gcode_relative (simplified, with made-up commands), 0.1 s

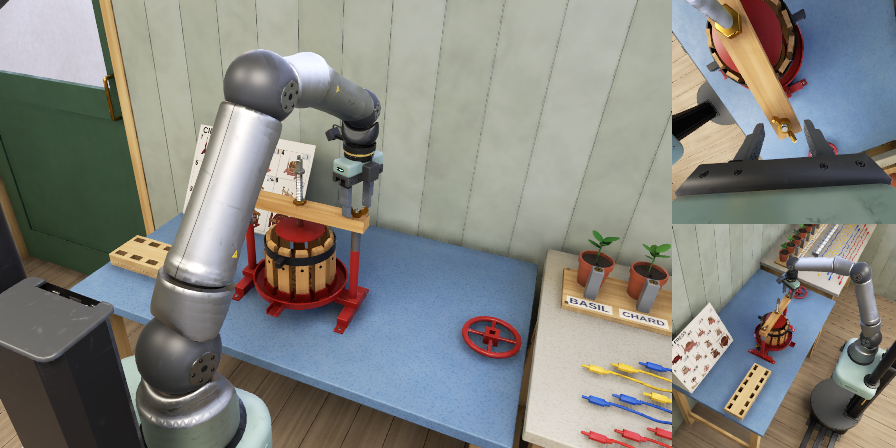R 570 -60 300, 0 0 -100, 93 -36 0, 56. Base. Camera -347 -399 832, 79 34 -51, 40 -92 2

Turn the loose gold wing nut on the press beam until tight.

G91 G1 X0.0 Y-0.1 Z-2.5 A0.0 B0.0 C0.5 S55.7
